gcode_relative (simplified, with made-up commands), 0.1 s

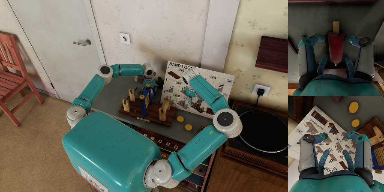R 535 -159 242, 33 -1 -95, -5 100 -3, 58, tips 0 -36 123, 36 0 123, 0 36 123, -36 0 123. L 603 210 25, 0 0 -100, 82 -57 0, 72, tips 0 42 123, 42 0 123, 0 -43 123, -42 0 123. Base. Camera -251 -472 1125, 52 46 -72, 59 -80 -8

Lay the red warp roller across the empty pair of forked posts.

T1 G91 G1 X0.0 Y0.0 Z0.0 A0.0 B0.0 C0.0 S57.7
T2 G91 G1 X0.0 Y0.2 Z-0.4 A0.0 B0.0 C0.0 S61.4
T2 M100 (thumb) 0.0 -6.0 0.0
T2 M100 (index) -6.1 0.0 0.5
T2 M100 (middle) 0.0 6.0 0.0
T2 M100 (ring) 6.2 0.0 0.5
